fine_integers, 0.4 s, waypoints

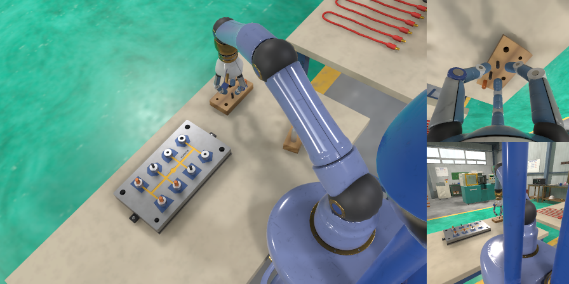R 593 -218 929, -1 0 -100, 100 1 -1, 30, tips 0 -23 146, 20 11 147, -20 11 147. Base. Camera -5 428 1965, 41 -36 -84, -76 -64 -10
59318,-21804,92865,-22034,-22307,29,2968,0,-2281,14628,2008,1122,14666,-1962,1143,14689,0,0,0

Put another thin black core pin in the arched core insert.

59281,-21840,92466,-22084,-22310,24,2422,0,-1881,14628,1508,922,14666,-1462,843,14689,-5,-2,6
